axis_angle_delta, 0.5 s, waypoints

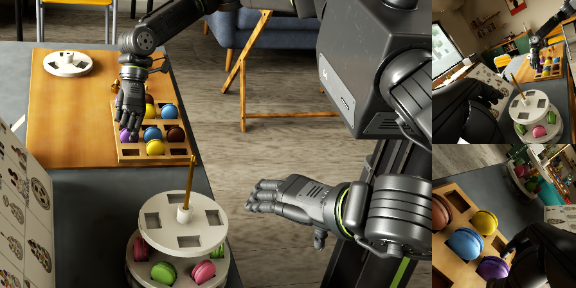R 494 -195 45, 14 0 -99, -2 100 -1, 19, tips 13 17 105, 13 61 105, 5 36 63, -8 34 56, -18 33 50. L 337 375 298, -3 -36 -93, -66 71 -25, 81, tips 13 10 103, 18 -89 104, 3 -90 105, -11 -90 102, -24 -88 86. Base. Camera 616 906 804, -24 -79 -57, -97 19 14

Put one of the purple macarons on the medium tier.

right position: 0.0 0.1 -0.1; rotation: -0.23 -0.97 0.01 0.1; gripper: 0.7; thumb: 0.0 0.8 0.0; index: 0.0 -0.9 0.0; middle: 0.0 0.0 0.0; ring: 0.1 0.0 -0.1; little: 0.1 0.0 0.0
left position: 0.0 0.0 0.0
base: 0.0 0.0 0.0
